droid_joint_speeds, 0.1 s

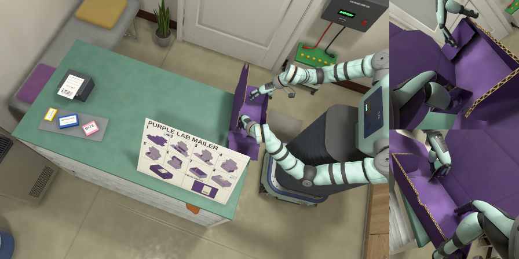R joints 41 12 -20 105 57 -118 61, 514 -70 937, -4 2 -100, 96 29 -3, 81, tips 13 -11 103, 18 89 104, 3 90 105. L joints 45 14 -9 84 69 -93 -13, 588 97 916, 22 2 -98, -46 88 -9, 0, tips 12 -34 104, 17 -43 105, 4 -43 105. Torso joints 266. Base. Camera 771 665 2101, 2 -38 -92, -97 -23 8

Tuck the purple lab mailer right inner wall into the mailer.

[0.00, 0.00, 0.00, 0.00, 0.00, 0.00, 0.00, 0.00, 0.000, 0.000, 0.000, 0.000, 0.000, 0.000, -0.008, -0.012, -0.002, -0.08, -0.08, 0.00, 0.08, -0.32, 0.16, 0.35, 1.00, 0.000, 0.000, 0.000, 0.000, 0.000, 0.000, 0.000, 0.000, 0.000, 0.000, 0.000, 0.000, 0.00]
